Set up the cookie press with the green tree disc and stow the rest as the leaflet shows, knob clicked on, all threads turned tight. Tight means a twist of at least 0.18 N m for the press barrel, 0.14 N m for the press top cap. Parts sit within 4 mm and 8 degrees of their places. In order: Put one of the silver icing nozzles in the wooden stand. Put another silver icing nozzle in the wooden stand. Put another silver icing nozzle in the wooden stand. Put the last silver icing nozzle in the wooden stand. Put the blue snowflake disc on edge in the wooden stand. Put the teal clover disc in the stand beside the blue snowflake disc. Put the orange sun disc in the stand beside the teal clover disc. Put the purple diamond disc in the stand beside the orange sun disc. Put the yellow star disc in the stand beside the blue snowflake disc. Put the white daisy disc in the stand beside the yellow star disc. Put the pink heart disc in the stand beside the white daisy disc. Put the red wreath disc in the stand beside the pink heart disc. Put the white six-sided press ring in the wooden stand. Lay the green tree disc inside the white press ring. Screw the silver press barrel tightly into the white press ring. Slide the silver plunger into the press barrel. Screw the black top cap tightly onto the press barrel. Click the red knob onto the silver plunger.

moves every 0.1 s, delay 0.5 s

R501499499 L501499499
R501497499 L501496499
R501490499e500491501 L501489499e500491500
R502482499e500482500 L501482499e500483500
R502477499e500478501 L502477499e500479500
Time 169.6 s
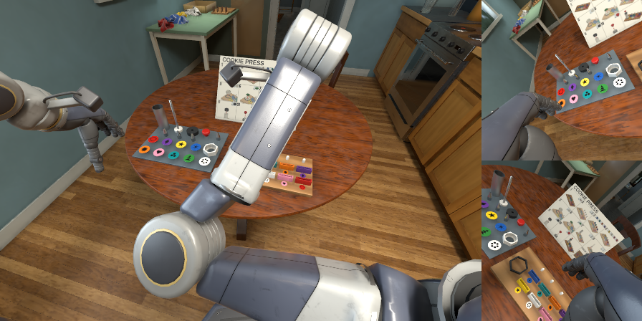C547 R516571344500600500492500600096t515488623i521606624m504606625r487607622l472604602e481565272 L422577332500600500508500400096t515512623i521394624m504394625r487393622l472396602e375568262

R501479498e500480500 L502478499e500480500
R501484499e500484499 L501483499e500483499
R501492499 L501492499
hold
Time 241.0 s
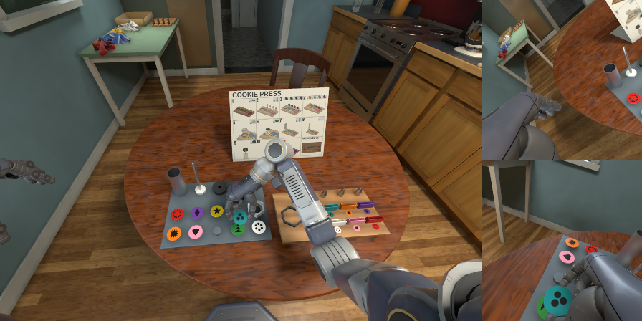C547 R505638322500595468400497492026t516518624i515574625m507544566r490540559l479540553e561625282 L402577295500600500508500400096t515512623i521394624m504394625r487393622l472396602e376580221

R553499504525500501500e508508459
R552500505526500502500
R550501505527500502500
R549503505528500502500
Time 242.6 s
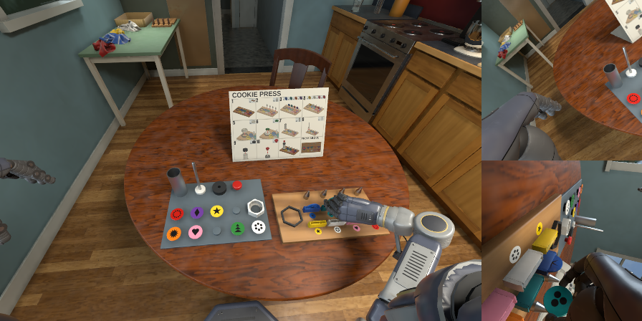C547 R579641335491553584401500489026t516518624i515574625m507544565r490542557l478541552e563634244 L401577295500600500508500400096t515512623i521394624m504394625r487393622l472396602e375580222

R501505499
R501508500
R500509500
R500509499500499500500t502507500
R501509498
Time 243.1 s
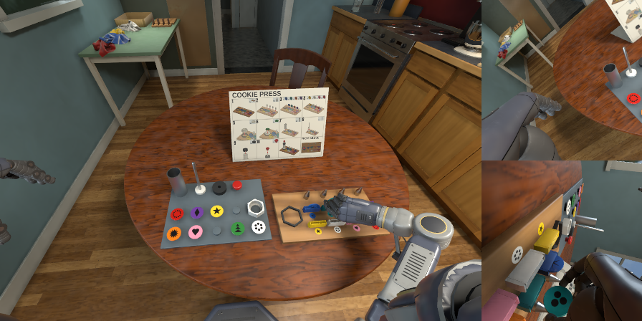C547 R579641335491553584401500489026t516518624i515574625m507544565r490542557l478541552e563634244 L401577295500600500508500400096t515512623i521394624m504394625r487393622l472396602e375580222

R501507499
R500504499
R500502499
hold
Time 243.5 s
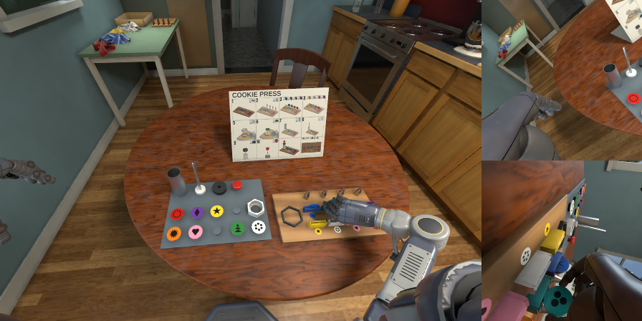C547 R579644335491553584401500489026t516518624i515574625m507544565r490542557l478541552e562634244 L401577295500600500508500400096t515512623i521394624m504394625r487393622l472396602e375580222

hold
Rt501506499i500495499
Rt500502500i500498500
Rt500499500i500501500
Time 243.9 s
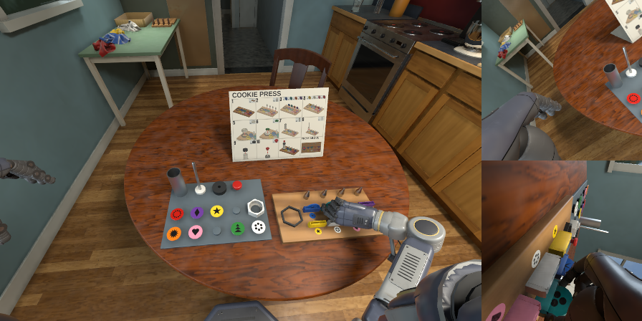C547 R579647335490553584401500488027t516518625i515574625m507544565r490542557l478541552e561634244 L401577295500600500508500400096t515512623i521394624m504394625r487393622l472396602e375580222

Rt500498500i500502500
Rt501497500i501503500
Rt501496500i501504500
Rt500495500i500506500m500499504r500499504l500499503
Rm500500506l500499504
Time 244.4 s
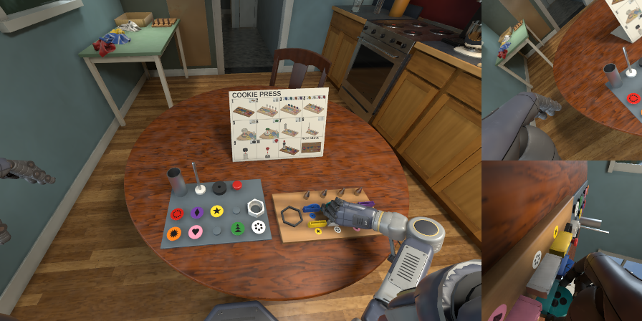C547 R579647335490553584401500488028t515517625i514575625m507544565r490542557l478541552e561634244 L401577295500600500508500400096t515512623i521394624m504394625r487393622l472396602e375580222

Rt500495499i500502500m500499507l500499503
Rr500500502
R501498499m499500503r500500502l501500502
R501489499i500502500r500500502
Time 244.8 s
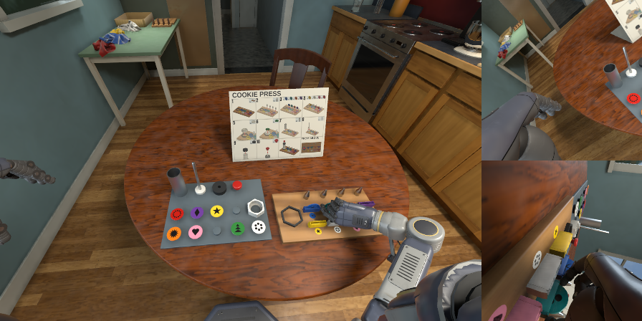C547 R579647335490553584401500488033t515514625i515580625m507544566r490542558l478540553e561634244 L401577295500600500508500400096t515512623i521394624m504394625r487393622l472396602e375580222

R497479499498500500500i500501500r500500502
R479479497489500499500t500501500m500500501r500500502l500500502
R460484495480501498500t500502501
R449488494475501498500
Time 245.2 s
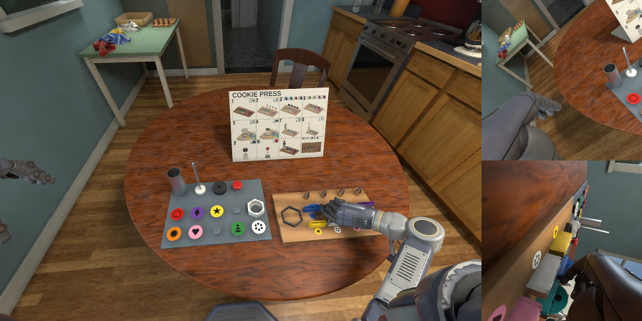C547 R579647335490553584401500488036t515511624i515581625m506543573r490541562l478539556e561634244 L401577295500600500508500400096t515512623i521394624m504394625r487393622l472396602e375580222

R445491493473501498500r500499501
R443494493473500498500t500501500
R442496493474500498500r500499501e528492525
R442497493475501498500
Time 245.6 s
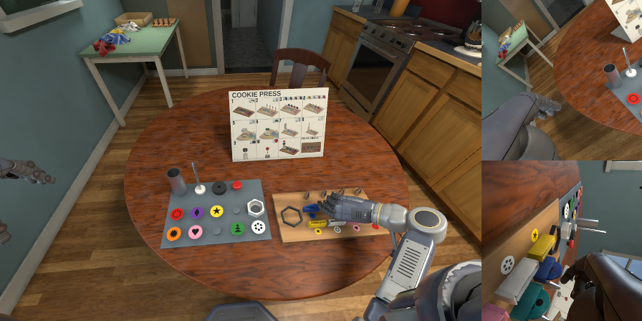C547 R570640333492566574401500489038t515510624i515582625m506544574r490541565l478539559e563634245 L401577295500600500508500400096t515512623i521394624m504394625r487393622l472396602e375580222

R441497493475501499500
R439498493476500499500
R438499493477500499500
R438500493478501500500
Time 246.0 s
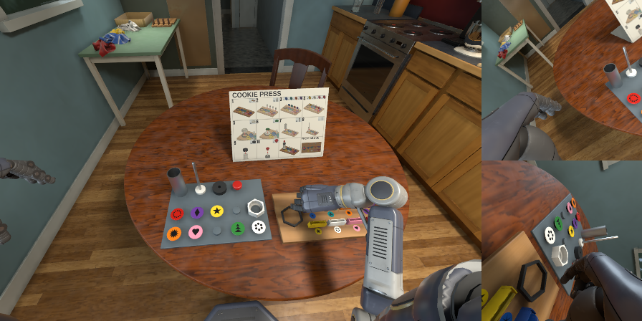C547 R545638330495591542401500489036t515512625i515582625m506544574r490540566l478539559e572632252 L401577295500600500508500400096t515512623i521394624m504394625r487393622l472396602e375580222

R438501493479501500500
R437502492481501500500e477484540
R436502492482501500500e472484536
R436503492483501500500e465485532
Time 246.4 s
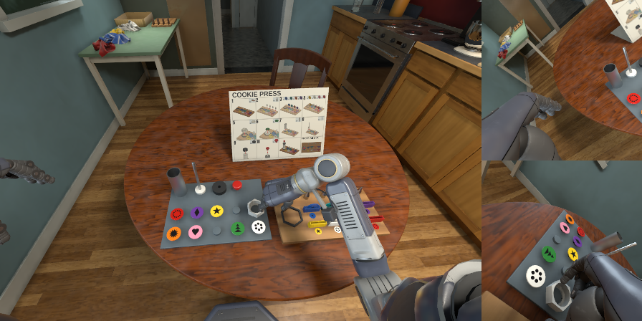C547 R518637326499600507401500490036t515512624i515582625m506544574r490540566l478539559e577625272 L401577295500600500508500400096t515512623i521394624m504394625r487393622l472396602e375580222

R436505492484501500500e460485527
R436506492485501501500e456485522
R437507492487501501500e453484517
R442508492489501501500e454484512
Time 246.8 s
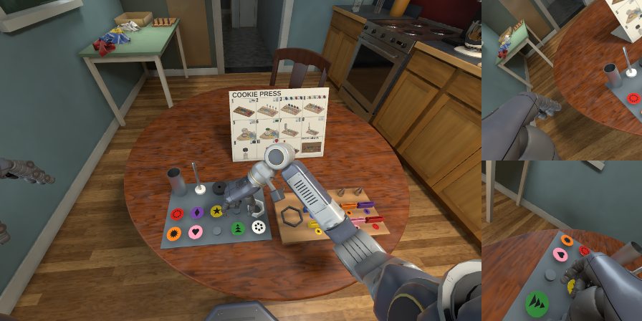C547 R490638321501597477400499491036t515512624i515582625m506544574r490540566l478539559e567619290 L401577295500600500508500400096t515512623i521394624m504394625r487393622l472396602e376580221

R449509493491501501500
R465511495494501501500
R480510498497501501500
R492506500
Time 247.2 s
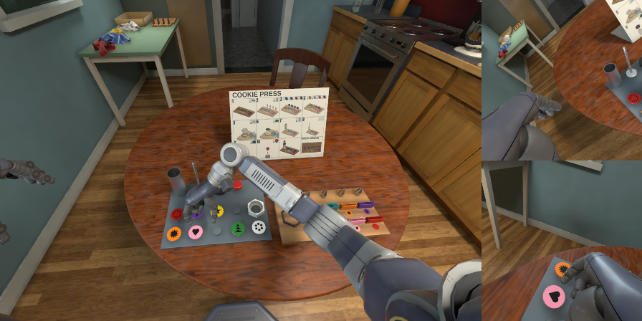C547 R462641317503590456400499491036t515512624i515582625m506544574r490540566l478539559e548611301 L402577295500600500508500400096t515512623i521394624m504394625r487393622l472396602e376580221

R499502500
hold
hold
R501510500
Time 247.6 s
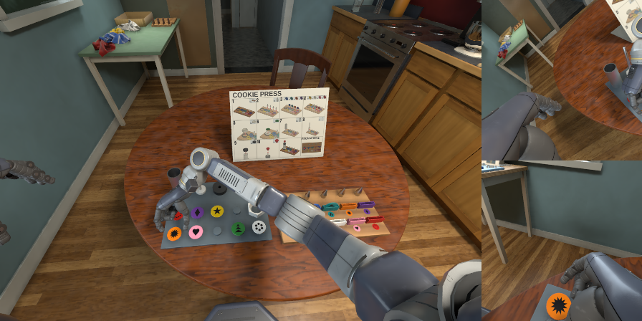C547 R446645314503585447400498491036t515512624i515582625m506544574r490540566l478539559e533606302 L402577295500600500508500400096t515512623i521394624m504394625r487393622l472396602e376580221

R501520500
R501519499
R501513499
R501508500
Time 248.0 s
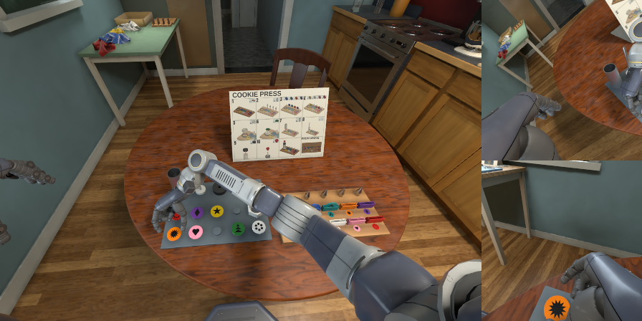C547 R445646314502585447400497492036t515512624i515582625m506544574r490540566l478539559e533606302 L402577295500600500508500400096t515512623i521394624m504394625r487393622l472396602e376580221

R501504500
R501501499
hold
Rt499500500
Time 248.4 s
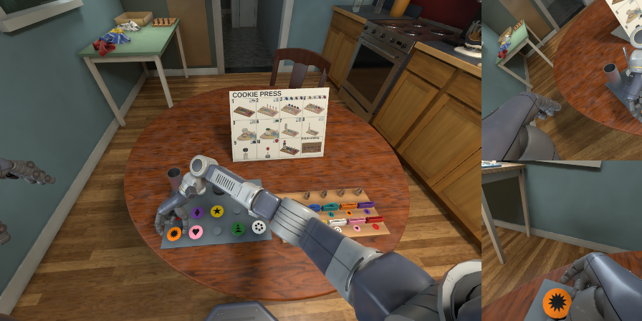C547 R445653315502585447400497492036t515512624i515582625m506544574r490540566l478539559e531607301 L402577295500600500508500400096t515512623i521394624m504394625r487393622l472396602e376580221

hold
Rt499504500i500496500
Rt499511500i500488500
Rt499505500i500496500m500500499r500500499
Rt499508499i500494499m500500497r500500497l501500498
R501499499t499507499i501495499
R502490499t499507499i501493499m500500497r500500497l501500497
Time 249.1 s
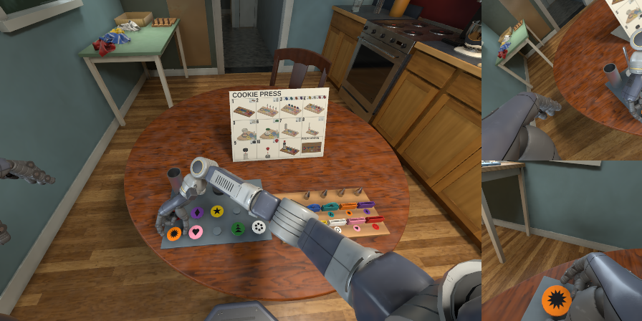C547 R445654315502585447400497492036t516512624i515581625m506544574r490540566l478539559e531607301 L402577295500600500508500400096t515512623i521394624m504394625r487393622l472396602e376580221

R506479499t500507499m500500497r500500497
R520470502503500501500i500493499m500500497l500500498
R537467504505500501500m500500497r500500497l500500498e536507504
R550471505507500501500m500500497l500501498e544509500
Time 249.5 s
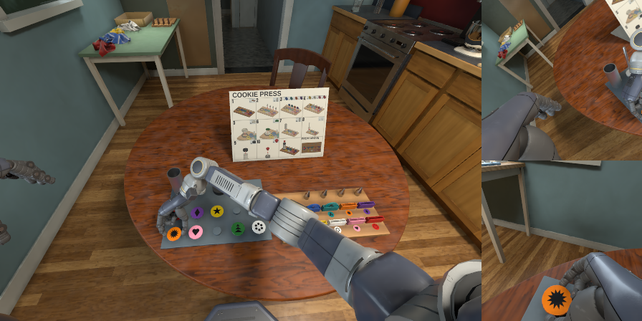C547 R445654315502585447400498492026t516518624i515575625m506544572r490540564l479539558e531607301 L402577295500600500508500400096t515512623i521394624m504394625r487393622l472396602e376580221

R558478506508500500500
R561483506509500500500m500501498r500501498l500501498
R561486506511500500500
R562488506512499501500
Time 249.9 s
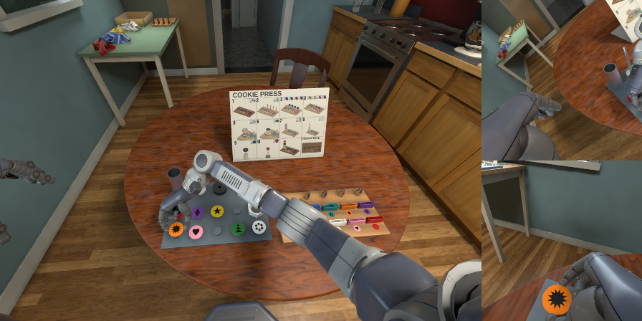C547 R453643316501587451400497492026t515518624i515575625m506544568r490540561l479540555e541609302 L402577295500600500508500400096t515512623i521394624m504394625r487393622l472396602e376580221

R562491506513499501500m500500499r500502499e536509480
R562493506514499500500
R563494506515499500500
R563495506516500500500
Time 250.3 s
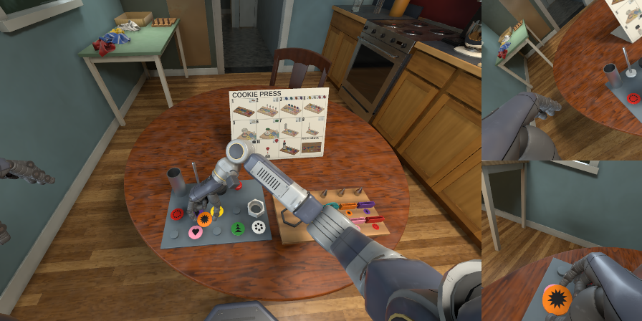C547 R478635319500593464400497493026t515518624i515575625m506545565r490541558l478541552e560615296 L402577295500600500508500400096t515512623i521394624m504394625r487393622l472396602e376580221

R562496506516500500500
R562498506517499501500
R562499506519499501500e514509464
R561500505520499501500e509508464
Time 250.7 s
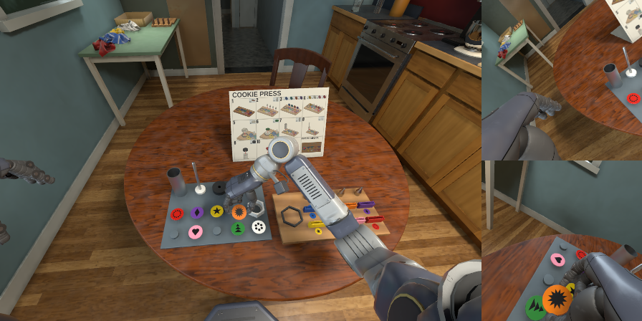C547 R505632323498599485400497492026t515518624i515575625m506545564r490542557l478541552e574620285 L401577295500600500508500400096t515512623i521394624m504394625r487393622l472396602e375580221

R560501505520499501500e503509465
R560502505521500501500
R560504506522500501500
R559505505522500501500
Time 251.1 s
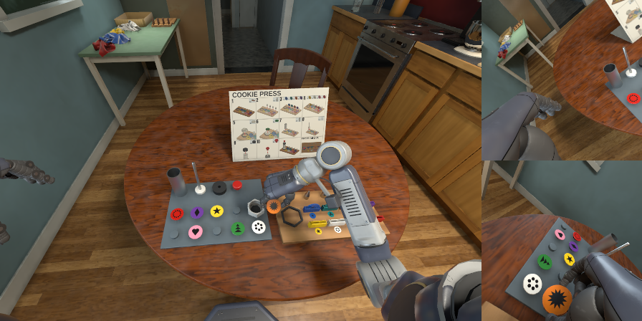C547 R532630327496599512400497492026t515518624i515575625m506545564r490542557l478541552e581625269 L401577295500600500508500400096t515512623i521394624m504394625r487393622l472396602e375580221

R558506505523500501500
R557508505524500501500
R555510505524500501500
R550513504522500501500
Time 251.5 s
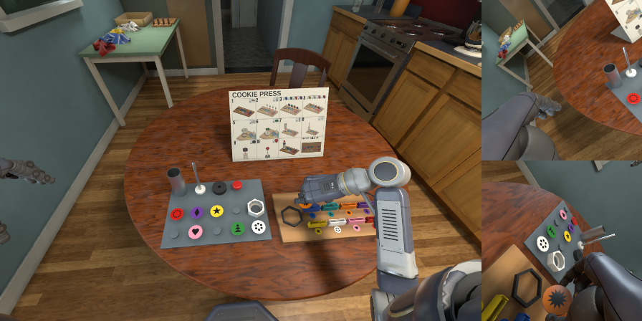C547 R558631330494590543400498491026t515518624i515575625m506545564r490542557l478541552e580629255 L401577295500600500508500400096t515512623i521394624m504394625r487393622l472396602e375580222

R543515504519499501500
R528516503513500500500e504499496
R513515501506500500500
R503509499502500500500
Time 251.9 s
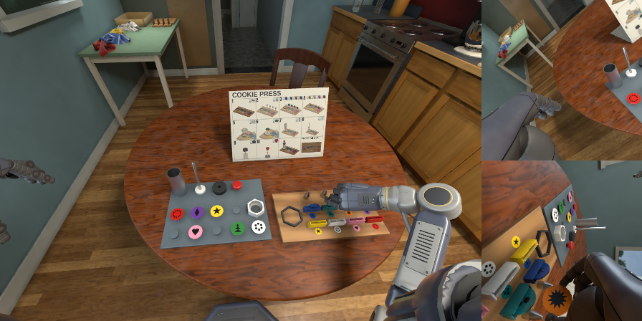C547 R582634334492569572400499490026t516518624i515575625m506545564r490542557l478541552e576631248 L401577295500600500508500400096t515512623i521394624m504394625r487393622l472396602e375580222

hold
hold
hold
hold
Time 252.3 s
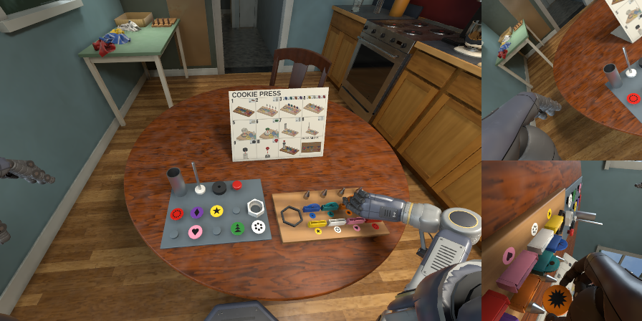C547 R595640336491553584401499490026t516518624i515575625m506545564r490542557l478541552e576630246 L401577295500600500508500400096t515512623i521394624m504394625r487393622l472396602e375580222

hold
hold
Rt502506499
hold
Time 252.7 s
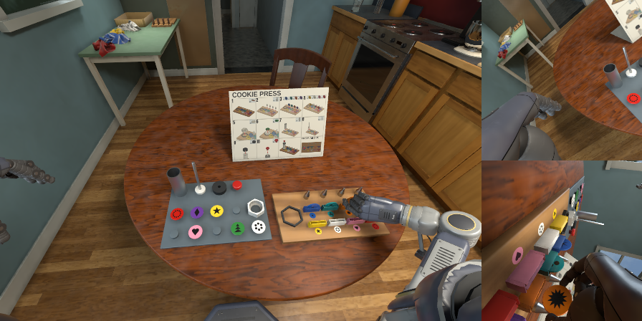C547 R595641336491553584401500490026t516518624i515575625m506545564r490542557l478541552e576631246 L401577295500600500508500400096t515512623i521394624m504394625r487393622l472396602e375580222

hold
R500502500
R500505500
R500508500
R500509499
R500509499t499507499
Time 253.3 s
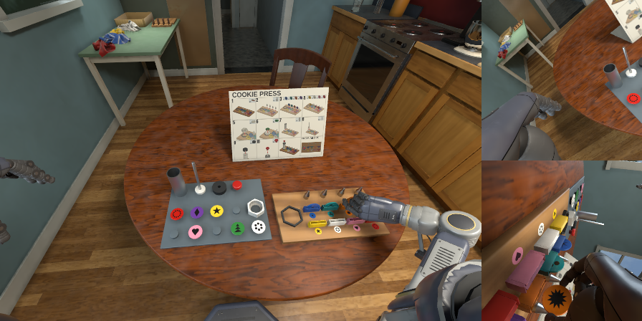C547 R595641336491553584401500490026t517518624i515575625m506545564r490542557l478541552e576631246 L401577295500600500508500400096t515512623i521394624m504394625r487393622l472396602e375580222

R501508499
R501506499
R500504499
R500502499
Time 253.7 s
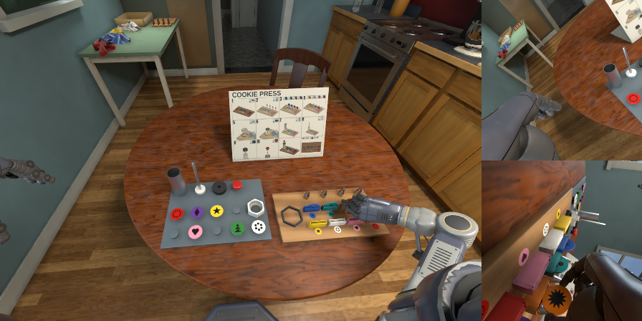C547 R595644336491553584401500490026t517518624i515575625m506545564r490542557l478541552e575631246 L401577295500600500508500400096t515512623i521394624m504394625r487393622l472396602e375580222

hold
hold
Rt501503500i501496500
Rt501500500i500499500
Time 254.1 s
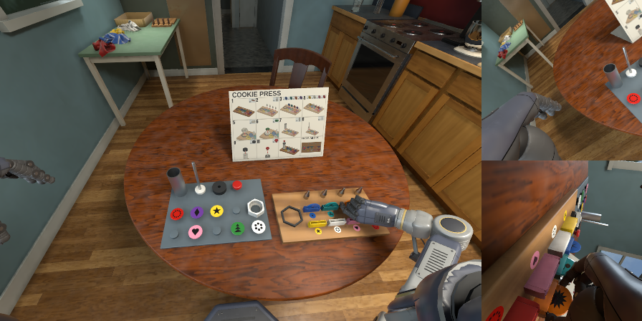C547 R595647336491553584401500490026t516518624i515575625m506545564r490542557l478541552e574631246 L401577295500600500508500400096t515512623i521394624m504394625r487393622l472396602e375580222

Rt500499500i500501500
Rt500497500i500503500
Rt500496500i500504500
Rt501496500i500504500
Rt501497500i500502500
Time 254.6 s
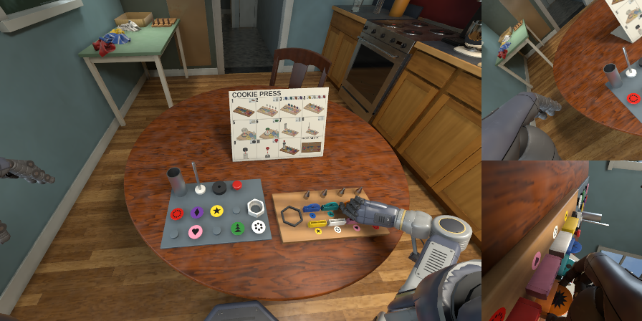C547 R595647336491553584401500490027t515518624i515575625m506545564r490542557l478541552e574631246 L401577295500600500508500400096t515512623i521394624m504394625r487393622l472396602e375580222

Ri500501500m500499502r500500502l500500502
Rt500498500m500499503
hold
R501494500r500499501l500499501
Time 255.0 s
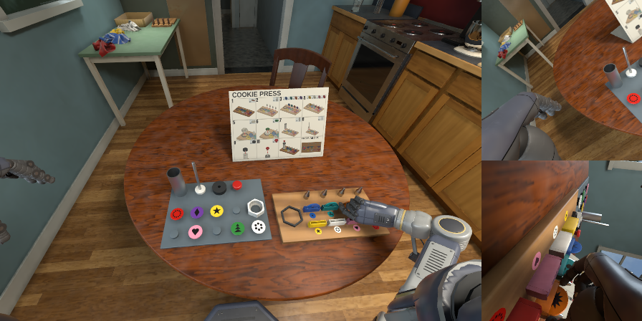C547 R595647336491553584401500490033t515514624i515580625m506545564r490542557l478541552e574631246 L401577295500600500508500400096t515512623i521394624m504394625r487393622l472396602e375580222

R501485500t500498500
R490480499495501500500t500499500i500501500m500500502r500499502l501499502
R472481499486504499500m500500504r500498503l501499503
R458485500480507499500m500500505r500498503l501499504
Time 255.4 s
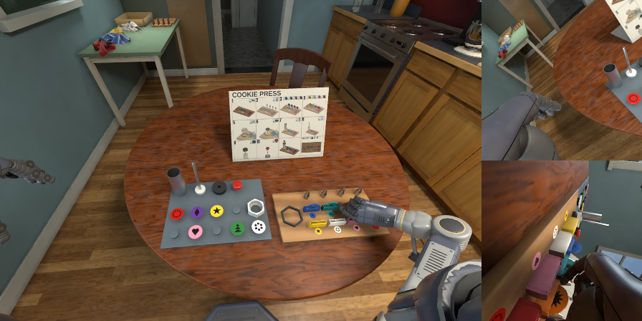C547 R595647336491553584401500490034t515513624i515580625m506543567r490542559l478541554e574631246 L401577295500600500508500400096t515512623i521394624m504394625r487393622l472396602e375580222

R451489501477509499500m500500504r500499503l500500502
R449493501476509500500m500500503l500500502
R449495500476508502500r500500502e507497511
R448496500476508503500e513494515
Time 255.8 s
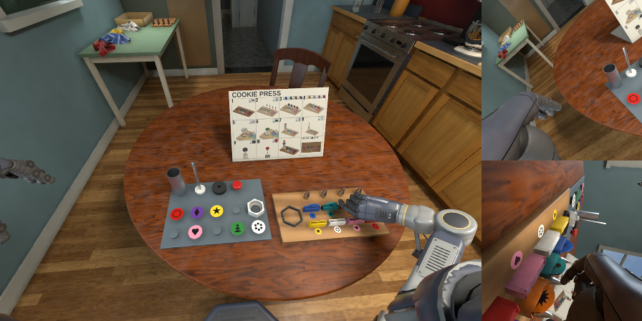C547 R590640336494561579400500492036t515511624i515581625m506543569r490541561l479539556e574631247 L401577295500600500508500400096t515512623i521394624m504394625r487393622l472396602e375580222

R448497501477508503500r500501501
R447497501478508504500
R446498501478508504500
R445499500479508505500r500500501
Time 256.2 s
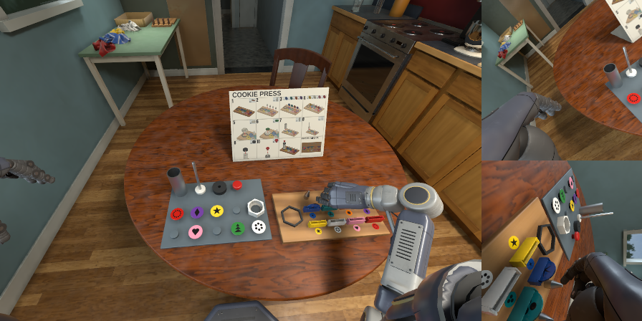C547 R568638336502585552400499505036t515511624i515581625m506543574r490540565l479539559e574631250 L401577295500600500508500400096t515512623i521394624m504394625r487393622l472396602e375580222

R444499500480507506500
R444500500481507506500
R444501500482507506500
R444502500484506506500
